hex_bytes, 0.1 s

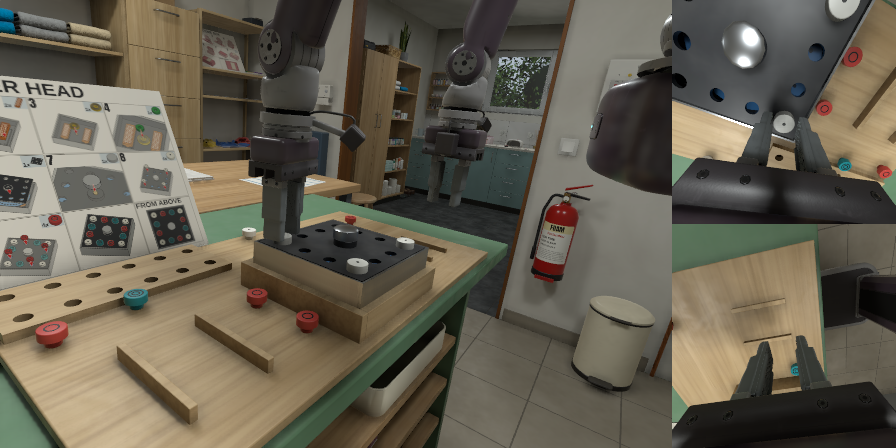R 210 133 682, -1 100 0, 80 1 -61, 31. L -60 161 503, 0 100 1, -42 1 -91, 30. Base. Camera 262, 3 28 96, 100 -9 0

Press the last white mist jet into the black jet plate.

800800800800800800ACD7537627B38047D48389B1800800800
